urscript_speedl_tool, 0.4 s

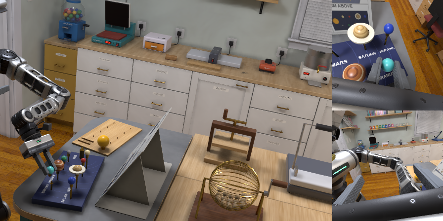R -520 568 1357, 29 7 95, 95 -13 -28, 110. L -304 840 1313, 59 68 -44, -59 0 -81, 25. Camera 1826, 5 39 92, 99 -13 0

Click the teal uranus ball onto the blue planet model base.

speedl(in_tool([0.000, 0.000, 0.000, 0.00, 0.00, 0.00]), a=5) # right
rq_move(0) # right
speedl(in_tool([-0.011, -0.001, 0.043, 0.00, 0.00, 0.00]), a=5) # left
rq_move(219) # left
